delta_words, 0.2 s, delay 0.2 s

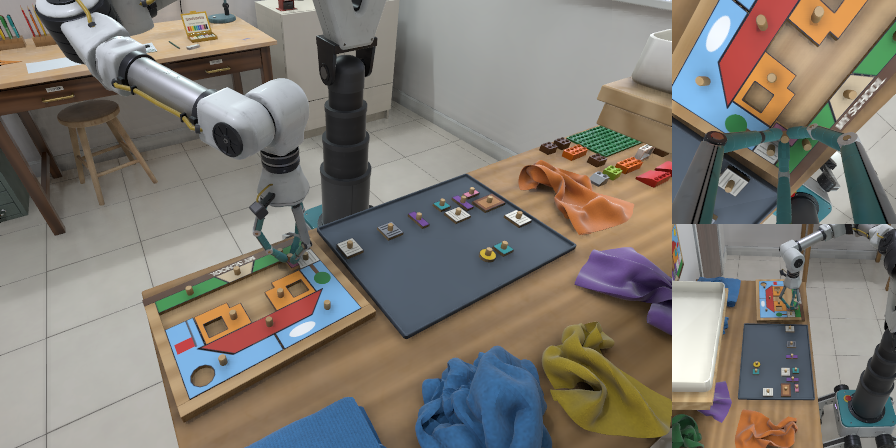R -91 525 540, -1 100 1, -64 -1 77, 6, tips 0 -9 198, 9 5 199, -8 5 199. Base. Camera 1288, -1 64 77, 100 1 0

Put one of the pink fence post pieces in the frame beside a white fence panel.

R down 10 tipaway 1 cw 1 close 3t500512496i482489492m518490492 B500500500
